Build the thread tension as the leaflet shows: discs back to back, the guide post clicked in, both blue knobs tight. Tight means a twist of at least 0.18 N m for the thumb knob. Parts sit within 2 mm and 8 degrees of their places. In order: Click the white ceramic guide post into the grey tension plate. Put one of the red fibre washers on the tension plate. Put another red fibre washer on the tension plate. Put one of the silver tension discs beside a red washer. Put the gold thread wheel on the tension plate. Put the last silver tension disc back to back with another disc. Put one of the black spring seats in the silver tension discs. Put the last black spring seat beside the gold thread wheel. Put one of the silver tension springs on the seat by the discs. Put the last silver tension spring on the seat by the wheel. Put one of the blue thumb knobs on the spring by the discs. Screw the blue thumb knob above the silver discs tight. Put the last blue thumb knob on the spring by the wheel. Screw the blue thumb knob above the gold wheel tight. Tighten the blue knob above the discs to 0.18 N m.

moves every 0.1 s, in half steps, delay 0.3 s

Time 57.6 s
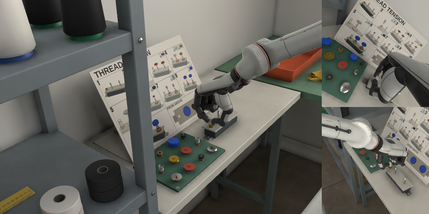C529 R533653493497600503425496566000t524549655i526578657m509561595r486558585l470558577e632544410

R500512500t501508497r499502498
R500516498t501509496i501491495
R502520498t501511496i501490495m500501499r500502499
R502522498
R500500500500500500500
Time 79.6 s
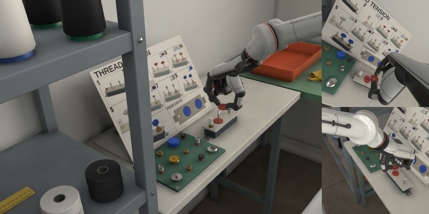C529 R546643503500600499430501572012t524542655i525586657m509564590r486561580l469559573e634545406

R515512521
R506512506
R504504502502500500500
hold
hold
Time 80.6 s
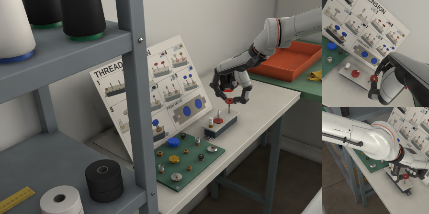C529 R552645514500600500425500566012t524542655i525586657m509564590r486561580l469559573e628544412

R500500498
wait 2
R500500500
R500502500
R500504500
R500504500
R500504500
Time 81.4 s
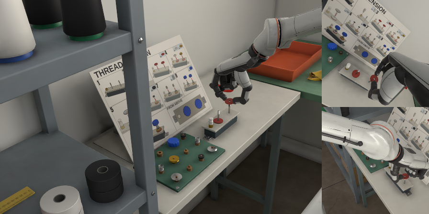C529 R552645514500600500425500566012t524542655i525586657m509564590r486561580l469559573e628544412

R500504500
R502504500
R502506500
R502508500
hold
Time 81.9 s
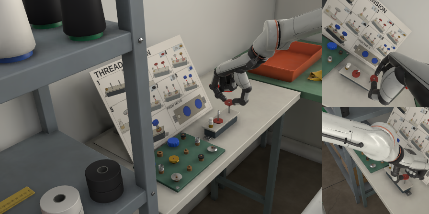C529 R552647514500600500425500566012t524542655i525586657m509564590r486561580l469559573e628544413

R500502498
hold
hold
R502506500t502507497i501495498
R502516502
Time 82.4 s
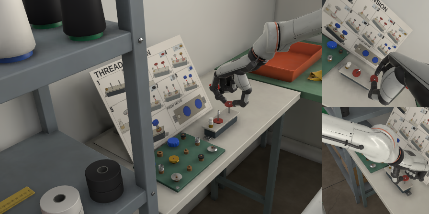C529 R552648514500600500425500566012t524542655i525586657m509564590r486561580l469559573e628544413

R502522502
R502524500
R500522500
R500522498
R500514500
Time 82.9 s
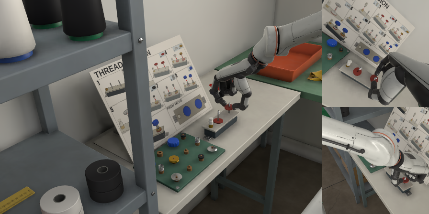C529 R552651514500600500425500566012t525542655i525586657m509564590r486561580l469559573e627544415

R500508500
R500502500
hold
hold
Rt500504498i500497499
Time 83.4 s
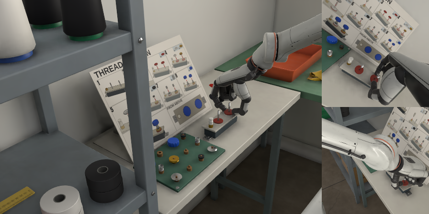C529 R552656514500600500425500566012t525542655i525586657m509564590r486561580l469559573e626544417

R502498500t501500500i500499500
R502496500t500499500i500501500
Rt500498500i500502500
R500496500t500497500i500503500
R500494500t499495500i499507500m500499505r500498503l501498503
R500488500t499493500i499510499m500499508r500497505l501497504
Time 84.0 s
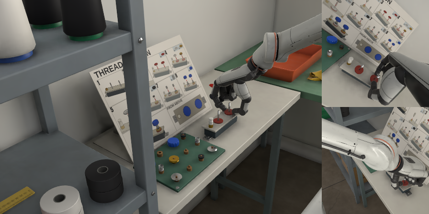C529 R552656514500600500425500566013t525541655i525587657m509564590r486561580l469559573e626544417

R500482498t499497500m500500508r500496506l501498508
R500474496m500500508r500498508l501499507
R499468492500504500500m500499507l501499505
R491460479500510500500m500498506r500501505l501499503
R485458461498512500500m500499503r500500503l500500502
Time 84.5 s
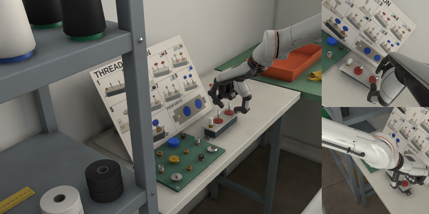C529 R552654514500600500425500566024t524534655i524597656m509563597r486558585l469556577e626544415

R476466440500514500500r500500503l500500502
R469480426500516500500m500500501
R465492420500518500500
R465502422498518500500
R465510422498518500500
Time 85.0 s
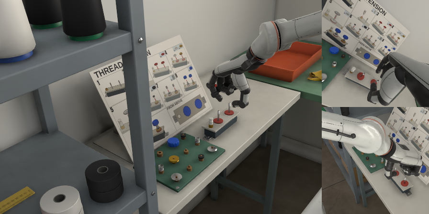C529 R549644506500600500431500573023t524535655i524598656m509562605r486557593l470556584e632545407

R465514420498518500500
R465522420498518500500
R467530426498518500500
R472538436496516500500
R481544455496512500500
